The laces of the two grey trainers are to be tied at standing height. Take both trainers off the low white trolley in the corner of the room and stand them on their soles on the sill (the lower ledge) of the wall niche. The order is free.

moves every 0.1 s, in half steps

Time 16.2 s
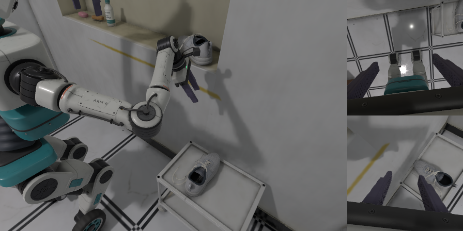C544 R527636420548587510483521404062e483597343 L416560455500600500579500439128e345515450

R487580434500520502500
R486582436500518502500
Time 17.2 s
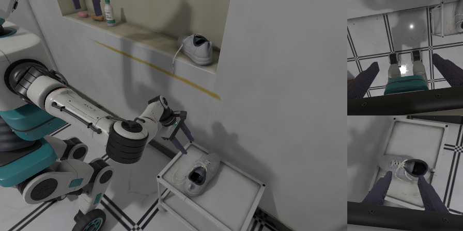C544 R520682384550586494452522415062e474593321 L416560455500600500579500439128e345515450

R488582438500516498500
R488582438502516498500
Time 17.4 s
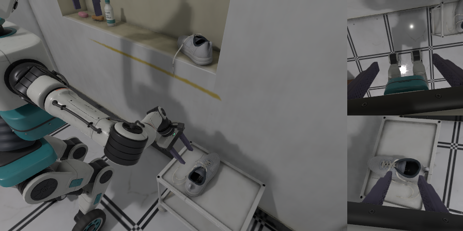C544 R518692377550586491447523419062e473594320 L416559455500600500579500439128e345515450

R488580440502514498500
R489574444500514498500
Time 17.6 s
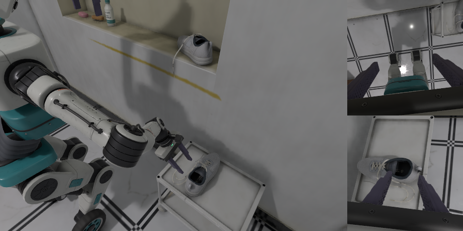C544 R517700370550586489442524422062e473595319 L416559455500600500579500439128e345515450

R489558458500510500500
R493538473500506500500
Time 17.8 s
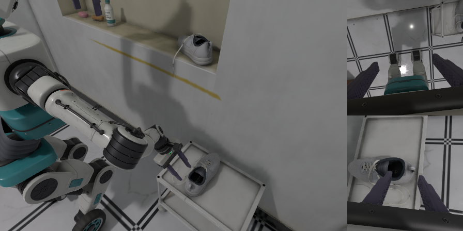C544 R516705367550586488440524423062e473598320 L416560455500600500579500439128e345515450

R496518483500504500500
R499506496
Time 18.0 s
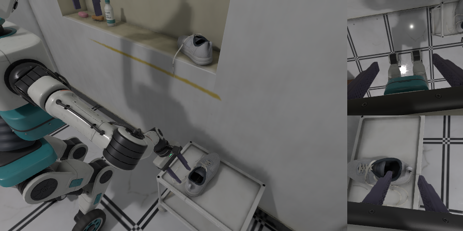C544 R516708365550586487439524425062e472598320 L416559455500600500579500439128e345515450

hold
hold
R510516497
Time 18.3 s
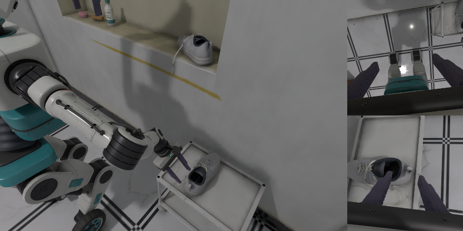C544 R516708365550586487439524425062e472598320 L416559455500600500579500439128e345515450

R521538495
R531556492
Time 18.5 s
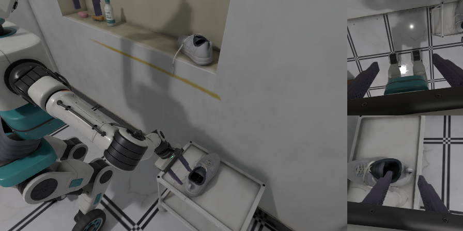C544 R518712364550586487439524425062e472601321 L416559455500600500579500439128e345515450

R538566491
R538566491
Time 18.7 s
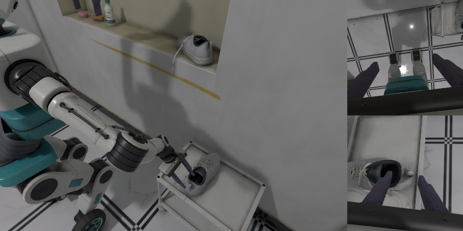C544 R523719363550586487439524425062e472607323 L416559455500600500579500439128e345515450

R533558492
R525542495
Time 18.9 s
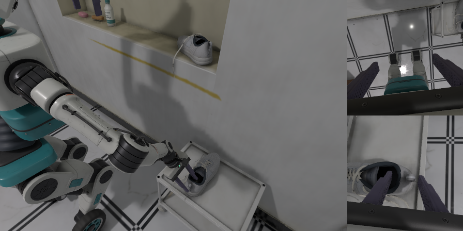C544 R526726362550586487439524425062e471612326 L416559455500600500579500439128e345515450

R515526496
R508512497
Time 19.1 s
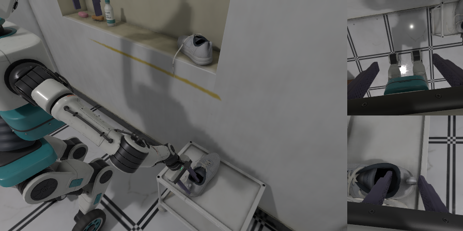C544 R528729362550586487439524425062e471615327 L416559455500600500579500439128e345514450

hold
hold
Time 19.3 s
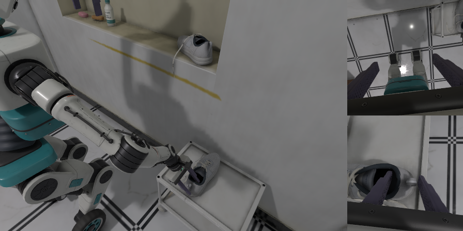C544 R529730362550586487439524425062e471615328 L416559455500600500579500439128e345515450

R500498500500500500460
R500500500500500500460
R500500500500500500460
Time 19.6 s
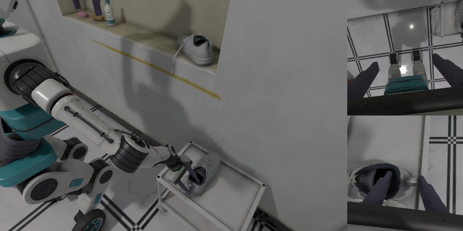C544 R528730362550586487439524424062e471615328 L416559455500600500579500439128e345515450

R500500500500500500460
R500500498500500500460
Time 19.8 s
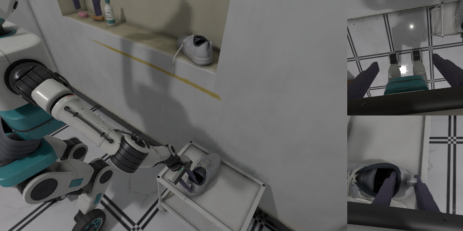C544 R528730362550586487439524424041e471615328 L416560455500600500579500439128e345515450

hold
R500496500
R500484500
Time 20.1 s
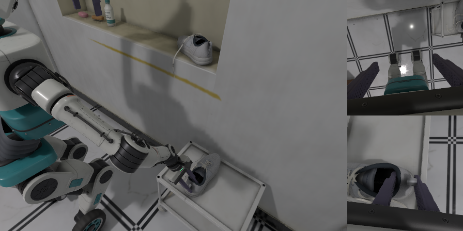C544 R528730362550586487439523424040e471615328 L416560455500600500579500439128e345515450

R502466500
R502446502
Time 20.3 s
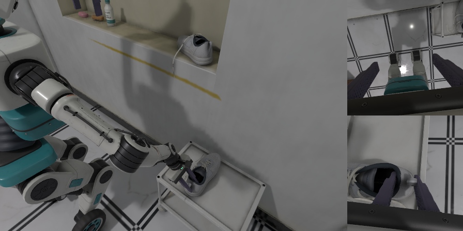C544 R528726361549586486439523424040e472612326 L416560455500600500579500439128e345515450

R498430500
R493420493
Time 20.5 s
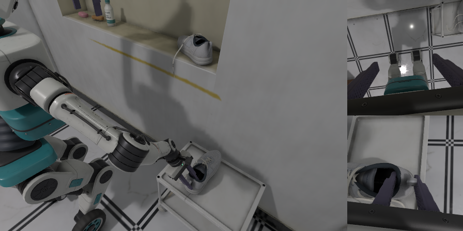C544 R528719361549586486439523424040e472606324 L416560455500600500579500439128e345515450

R492418487
R488422484502500498500
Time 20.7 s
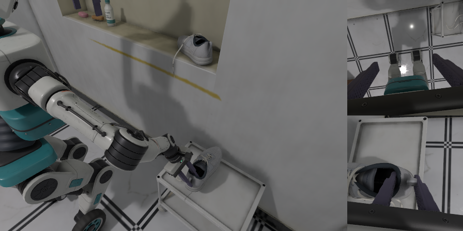C544 R527712360549586487439523424040e473599320 L416560455500600500579500439128e345515450

R488428484
R491446489
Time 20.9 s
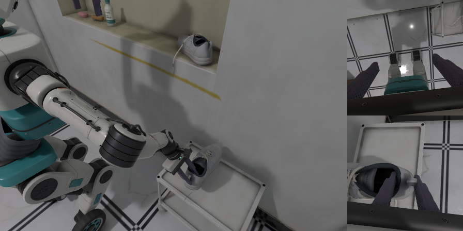C544 R525702358549586487439523424040e472591317 L416560455500600500579500439128e345515450

R495464493
R498482498
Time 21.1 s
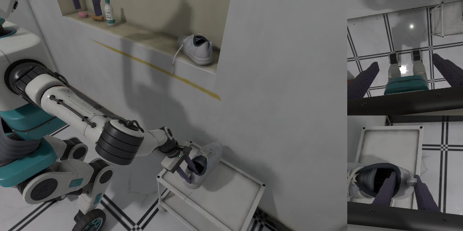C544 R524698357549586487439523424040e472587316 L416560455500600500579500439128e345515450

hold
hold
